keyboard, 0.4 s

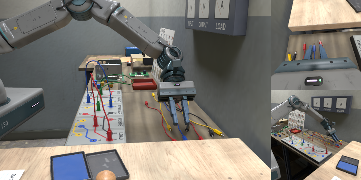R 129 295 738, 7 71 -70, -99 0 -10, 23. Base. Camera 354, 0 26 96, 100 1 0

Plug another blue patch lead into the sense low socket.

> d8 f20 s5 k3 e2
